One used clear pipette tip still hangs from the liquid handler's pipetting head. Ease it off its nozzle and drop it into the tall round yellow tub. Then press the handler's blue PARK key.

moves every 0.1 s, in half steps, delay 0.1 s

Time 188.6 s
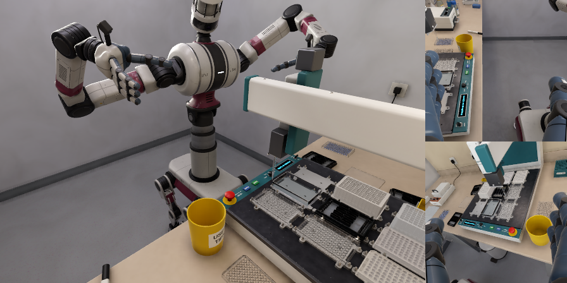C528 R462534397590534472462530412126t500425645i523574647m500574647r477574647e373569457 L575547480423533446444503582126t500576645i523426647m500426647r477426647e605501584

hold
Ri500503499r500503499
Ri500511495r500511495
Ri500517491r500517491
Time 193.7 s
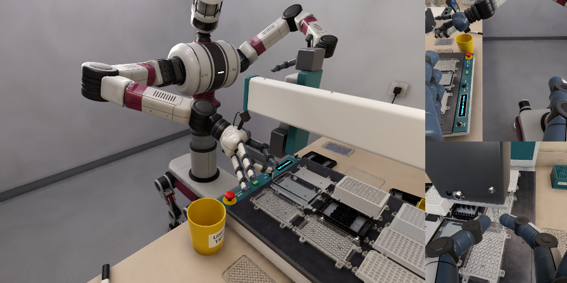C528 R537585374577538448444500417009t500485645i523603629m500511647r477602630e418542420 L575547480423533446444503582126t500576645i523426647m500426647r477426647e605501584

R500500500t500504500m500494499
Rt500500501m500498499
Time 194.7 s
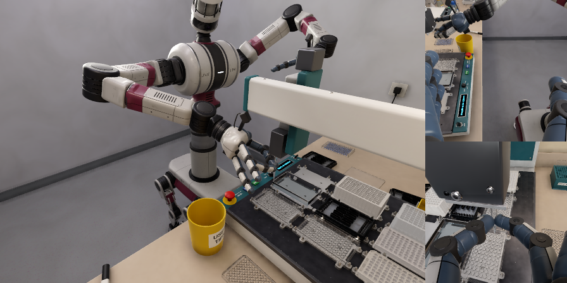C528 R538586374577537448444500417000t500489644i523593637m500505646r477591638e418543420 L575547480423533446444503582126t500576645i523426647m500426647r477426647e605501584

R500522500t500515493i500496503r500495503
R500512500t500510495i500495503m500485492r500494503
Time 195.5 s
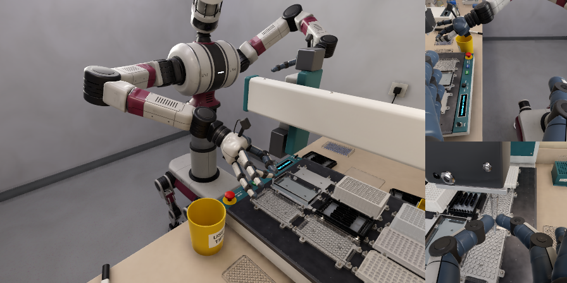C528 R538590374577537448444500417001t500489644i523587641m500507647r477583643e418545420 L575547480423533446444503582126t500576645i523426647m500426647r477426647e605501584

R479504494501502504500i500494503r500496502
R459506490500504508500
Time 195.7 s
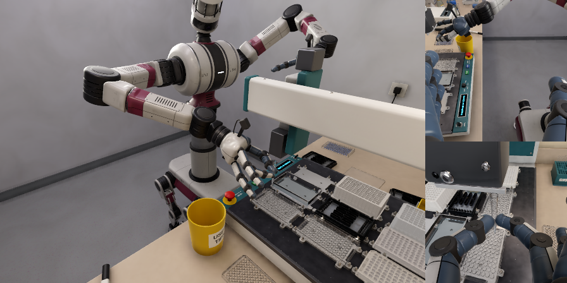C528 R537591374576538448444500417000t500489644i523585641m500507647r477583643e418545420 L575547480423533446444503582126t500576645i523426647m500426647r477426647e605501584

R441510486501504511500
R424514483502504515500t500507497i500497502m500489495r500498501
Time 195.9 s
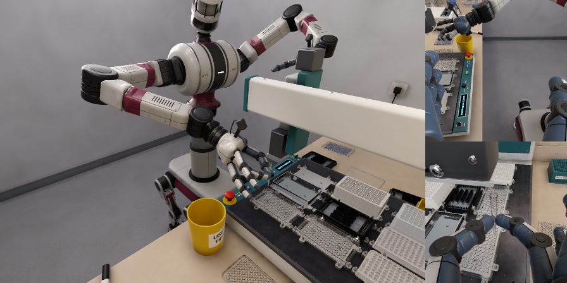C528 R533591372575540447442498418000t500488644i523581643m500506647r477580644e415544421 L575547480423533446444503582126t500576645i523426647m500426647r477426647e605501584

R410516479501506517500
R406516478503506518500
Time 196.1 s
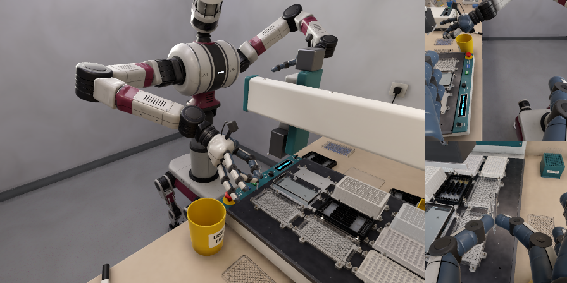C528 R525593371572544446441496419000t500488644i523580644m500506647r477579644e410543423 L575547480423533446444503582126t500576645i523426647m500426647r477426647e605501584

R406518478503506518500t500508497i500499500m500488494
R410524479501506517500t500509496m500485492e447514530
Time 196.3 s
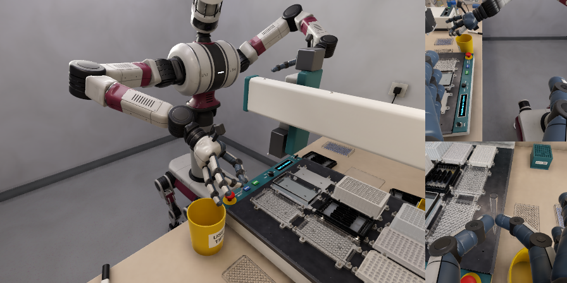C528 R515595368568548445440493420000t500488644i523579645m500506647r477579645e404542426 L575547480423533446444503582126t500576645i523426647m500426647r477426647e605501584

R418534481501506517500t500510496m500484492r500499500
R438544485502504513500t500511495m500483491
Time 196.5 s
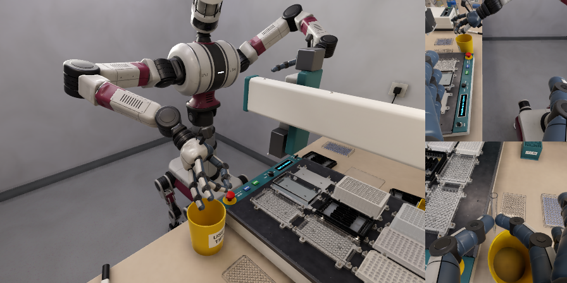C528 R505597366563553443439489422000t500489644i523578645m500506647r477578645e398543430 L575547480423533446444503582126t500576645i523426647m500426647r477426647e605501584

R459546490502504509500
R481538494
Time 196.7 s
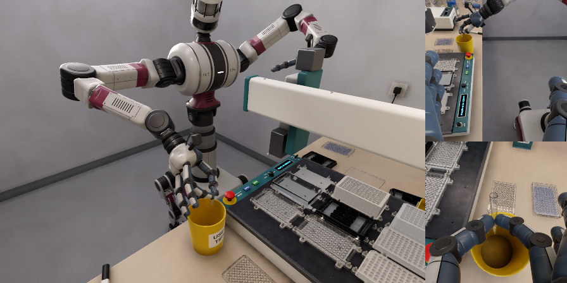C528 R498602365560556443438487422000t500489644i523578645m500506647r477577645e395545432 L575547480423533446444503582126t500576645i523426647m500426647r477426647e605501584

R494526498i500499500
R500514500
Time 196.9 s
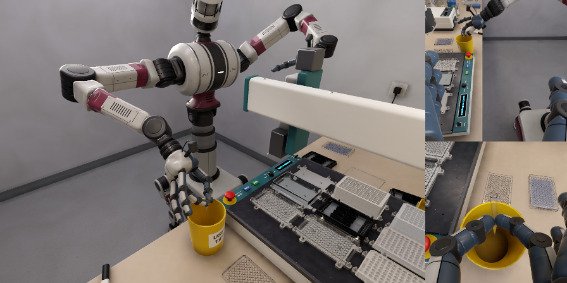C528 R495606364558557442438486423000t500489644i523578645m500506647r477577645e394546432 L575547480423533446444503582126t500576645i523426647m500426647r477426647e605501584

hold
hold
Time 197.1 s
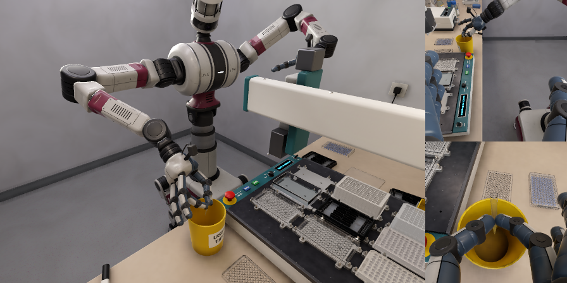C528 R495608364558557442438486423000t500489644i523577645m500506647r477577645e395547431 L575547480423533446444503582126t500576645i523426647m500426647r477426647e605501584

Rt500510496
Rt500505498m500492496
Rt500499500m500501500
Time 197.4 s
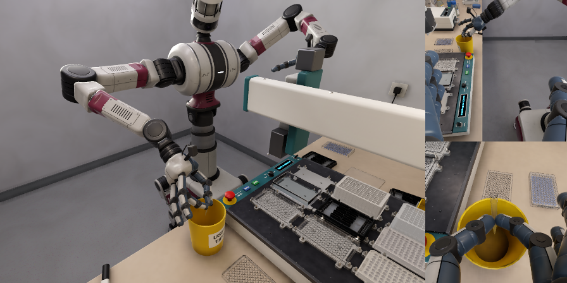C528 R495608364558557442438486423000t500489644i523577645m500506647r477577645e395547431 L575547480423533446444503582126t500576645i523426647m500426647r477426647e605501584

R500498500t500498500m500502500
Rt500497500m500502500
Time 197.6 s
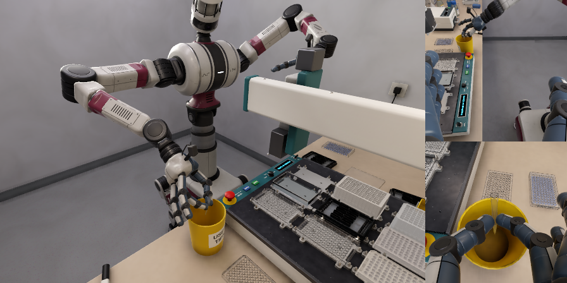C528 R495608364558557442438486423002t500488644i523577645m500508647r477577645e395547431 L575547480423533446444503582126t500576645i523426647m500426647r477426647e605501584

Rt500496500m500503500
Rt500492500i500508496m500509499r500508496
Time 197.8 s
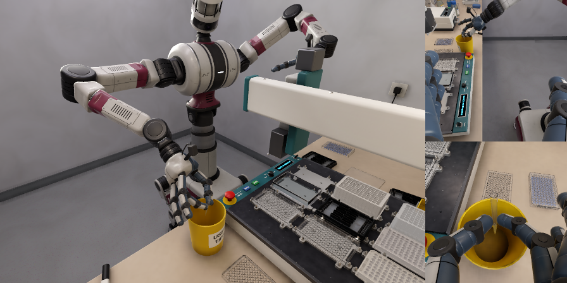C528 R495607364558557442438486423005t500487644i523577645m500509647r477577645e395547431 L575547480423533446444503582126t500576645i523426647m500426647r477426647e605501584

Ri500514493m500509500r500516491
Rt500496501i500518490
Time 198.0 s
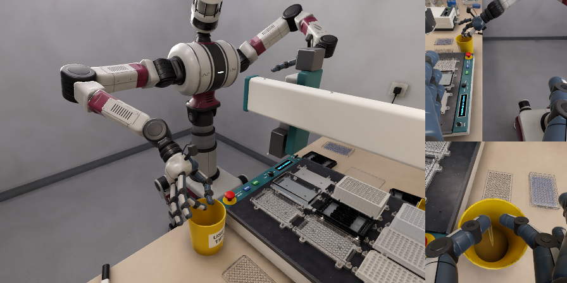C528 R495607364558557442438486423013t500483644i523581643m500513646r477581643e395547431 L575547480423533446444503582126t500576645i523426647m500426647r477426647e605501584

Ri500513491m500503500r500512492
Ri500511492r500509494
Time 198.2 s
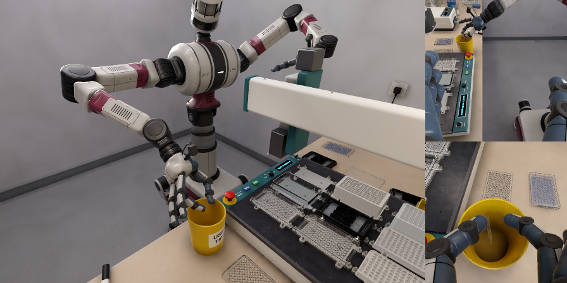C528 R495607364558557442438486423019t500480645i523592637m500517647r477591637e395547431 L575547480423533446444503582126t500576645i523426647m500426647r477426647e605501584

Ri500508494r500507495
Rr500506496
